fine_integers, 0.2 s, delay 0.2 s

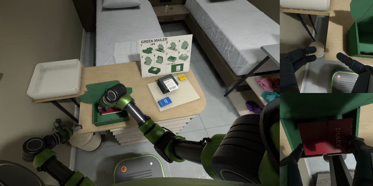R 472 110 115, 12 -1 -99, -1 -100 1, 120, tips 0 -68 146, 12 68 147, -12 69 147. L 399 347 125, 64 7 -76, 4 -100 -6, 46, tips 0 33 130, 12 -31 130, -12 -31 131. Base. Head -10 58. Camera 101 -10 864, 52 -9 -85, -17 -98 0
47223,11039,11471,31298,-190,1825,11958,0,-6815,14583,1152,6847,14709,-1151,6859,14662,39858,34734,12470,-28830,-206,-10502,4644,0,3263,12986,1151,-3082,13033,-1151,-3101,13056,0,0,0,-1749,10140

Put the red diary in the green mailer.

47495,12122,11402,31364,191,1938,10464,0,-4399,14966,1152,4846,15109,-1151,4674,15058,39812,34726,12491,-28820,-194,-10505,4670,0,3294,13016,1152,-3103,13037,-1152,-3110,13076,2,-3,-1,-1725,10136
